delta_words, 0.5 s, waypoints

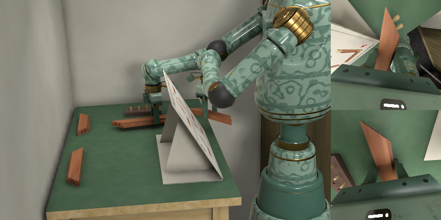R -76 736 1996, 0 100 1, 23 0 -97, 44. L 143 688 1905, 0 100 0, 72 0 70, 44. Base. Camera 765, -2 33 94, 100 5 0

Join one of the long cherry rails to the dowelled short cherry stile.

R right 57 up 18 away 123 ccw 28 close 10 L right 9 up 7 away 42 ccw 6 close 10 B500500500
